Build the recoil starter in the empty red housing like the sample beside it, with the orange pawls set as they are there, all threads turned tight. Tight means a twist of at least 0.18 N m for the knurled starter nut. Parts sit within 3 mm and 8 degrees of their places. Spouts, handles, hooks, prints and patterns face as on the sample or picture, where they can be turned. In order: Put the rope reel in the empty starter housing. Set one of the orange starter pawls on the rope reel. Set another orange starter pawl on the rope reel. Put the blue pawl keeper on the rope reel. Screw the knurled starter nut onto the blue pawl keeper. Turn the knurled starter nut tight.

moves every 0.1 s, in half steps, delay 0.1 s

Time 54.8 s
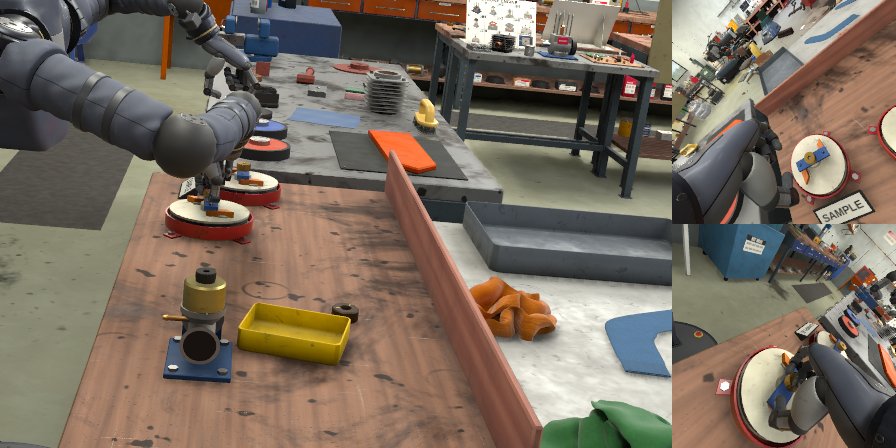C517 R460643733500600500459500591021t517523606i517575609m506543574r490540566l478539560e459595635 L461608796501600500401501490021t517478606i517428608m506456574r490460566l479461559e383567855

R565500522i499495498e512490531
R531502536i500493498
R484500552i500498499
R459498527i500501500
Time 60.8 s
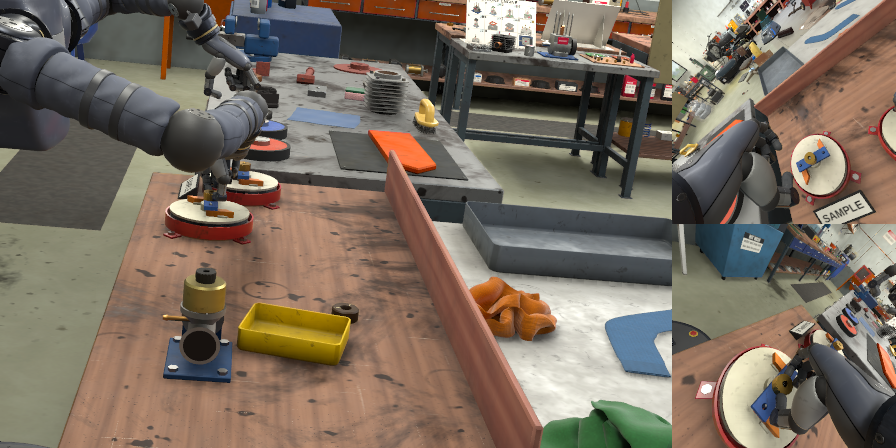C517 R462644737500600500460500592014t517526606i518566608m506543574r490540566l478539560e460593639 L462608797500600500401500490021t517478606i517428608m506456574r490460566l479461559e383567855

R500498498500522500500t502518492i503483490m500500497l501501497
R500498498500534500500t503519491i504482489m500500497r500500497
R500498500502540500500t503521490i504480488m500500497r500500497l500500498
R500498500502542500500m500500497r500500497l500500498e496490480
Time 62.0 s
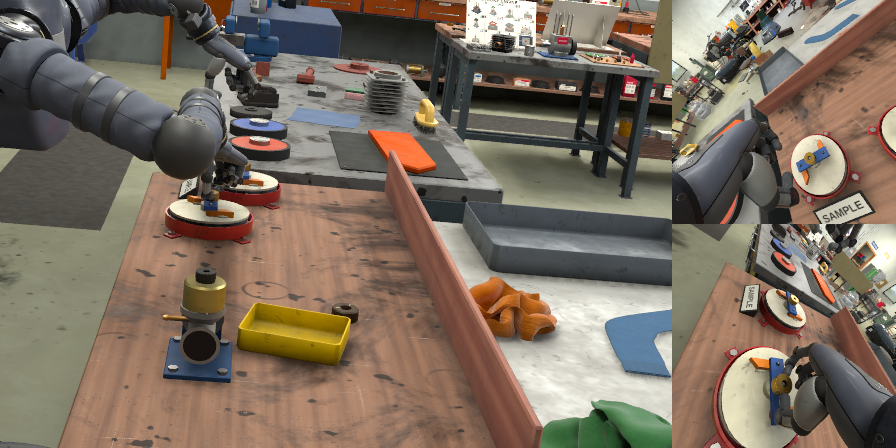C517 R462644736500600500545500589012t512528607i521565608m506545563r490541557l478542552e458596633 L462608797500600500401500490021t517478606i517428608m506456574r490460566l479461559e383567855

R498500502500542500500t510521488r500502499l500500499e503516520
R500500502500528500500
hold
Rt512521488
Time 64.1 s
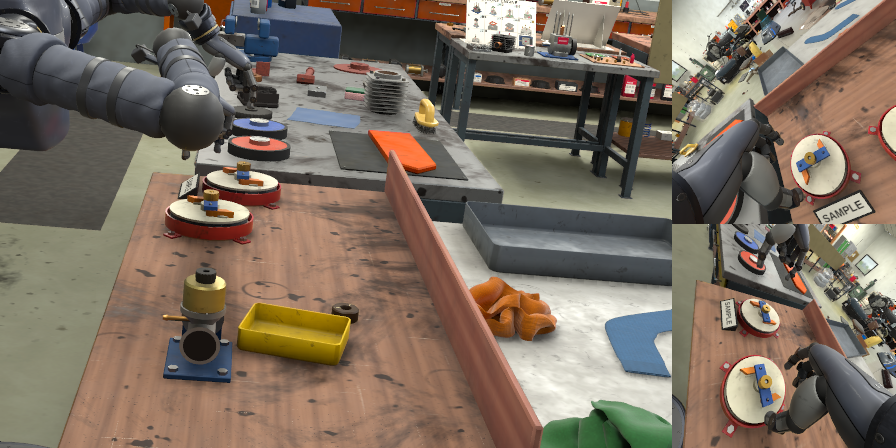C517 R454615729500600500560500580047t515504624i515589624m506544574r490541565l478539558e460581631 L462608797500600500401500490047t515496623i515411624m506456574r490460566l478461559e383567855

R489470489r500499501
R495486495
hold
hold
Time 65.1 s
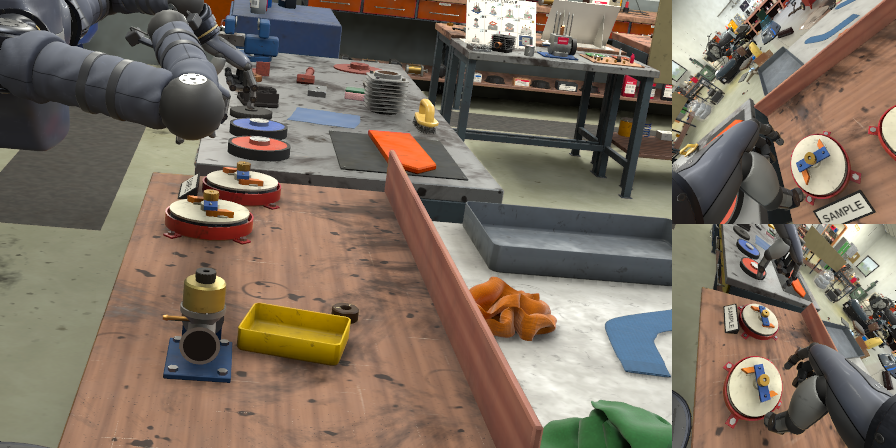C517 R453611728500600500559500581048t515504624i515589624m506544574r490540566l479540559e460579631 L462608797500600500401500490047t515496623i515411624m506456574r490460566l478461559e383567855

done
